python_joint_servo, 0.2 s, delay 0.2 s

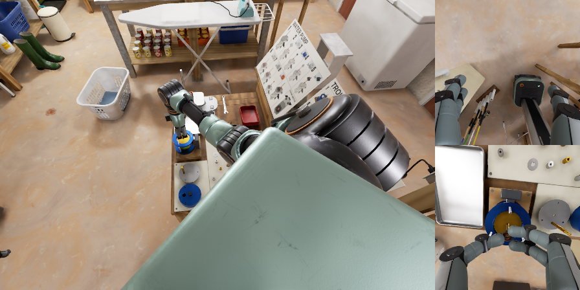R joints 27 14 64 12 -91 -151, 558 -358 959, 1 -2 -100, -82 57 -2, 5, tips 0 -13 130, 12 9 132, -12 9 131. L joints 30 15 84 14 -114 88, 552 337 1086, 0 0 -100, 0 -100 0, 126, tips 0 75 145, 12 -74 147, -12 -74 147. Torso joints 926. Base. Head -50 57. Camera 100 -54 1674, 35 -42 -84, -76 -64 0
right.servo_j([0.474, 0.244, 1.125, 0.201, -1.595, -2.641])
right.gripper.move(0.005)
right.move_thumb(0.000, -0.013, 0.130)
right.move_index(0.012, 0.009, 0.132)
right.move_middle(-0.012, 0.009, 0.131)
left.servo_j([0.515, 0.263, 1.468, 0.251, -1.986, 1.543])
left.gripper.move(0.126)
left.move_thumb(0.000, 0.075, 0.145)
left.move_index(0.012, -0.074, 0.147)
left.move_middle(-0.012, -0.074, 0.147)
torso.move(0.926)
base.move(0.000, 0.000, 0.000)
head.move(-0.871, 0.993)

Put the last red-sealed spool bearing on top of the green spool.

right.servo_j([0.471, 0.224, 1.035, 0.166, -1.484, -2.648])
right.gripper.move(0.000)
right.move_thumb(0.000, -0.010, 0.129)
right.move_index(0.012, 0.006, 0.130)
right.move_middle(-0.012, 0.008, 0.129)
